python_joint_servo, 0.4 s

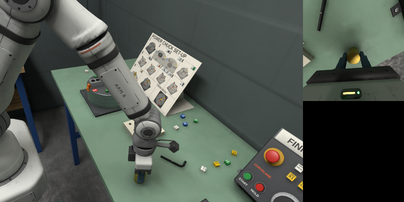R joints 36 26 121 0 33 0, 419 -258 894, 0 0 -100, -58 -82 0, 39. Torso joints 493. Base. Camera 146 -556 1474, 55 60 -58, 79 -61 12
arm.servo_j([0.622, 0.448, 2.116, -0.002, 0.574, -0.002])
arm.gripper.move(0.039)
torso.move(0.493)
base.move(0.000, 0.000, 0.000)

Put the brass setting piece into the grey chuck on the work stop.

arm.servo_j([0.524, 0.296, 2.113, -0.005, 0.727, 0.097])
arm.gripper.move(0.000)
